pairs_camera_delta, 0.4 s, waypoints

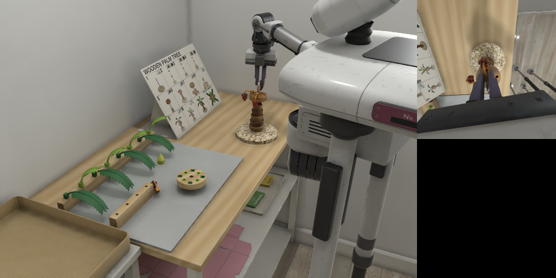R 196 -217 1625, 1 88 47, 96 12 -24, 11. Base. Camera 774, -1 -89 -46

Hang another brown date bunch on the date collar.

position x=+0 y=+9 z=+4 rotation rx=+0.0 ry=+1.3 rz=+0.7 grip=-11 | base forward=+0 left=+0 turn_left=+0.0
